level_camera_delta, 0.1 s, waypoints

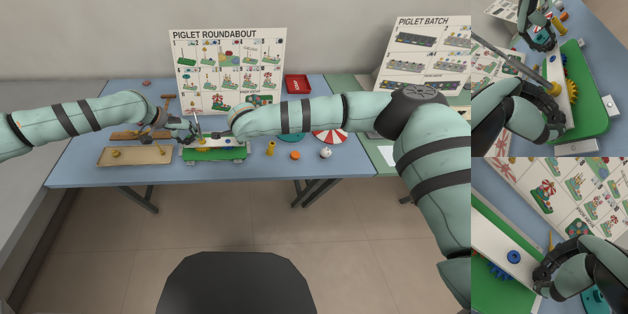R 18 462 377, 0 100 0, 7 0 100, 20, tips 12 23 104, 20 56 105, 5 56 105. L -172 462 370, 0 100 -1, -90 0 -44, 20, tips 13 -23 104, 20 -55 105, 5 -56 105. Base. Head 1 46. Camera 518, 0 84 54, 100 0 0

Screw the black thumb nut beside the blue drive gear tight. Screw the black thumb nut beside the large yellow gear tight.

R500499500500492500486t501502500i500499500m500499500 L499500499500491500485t500498500i500501500m500501500 B500501500 E501497
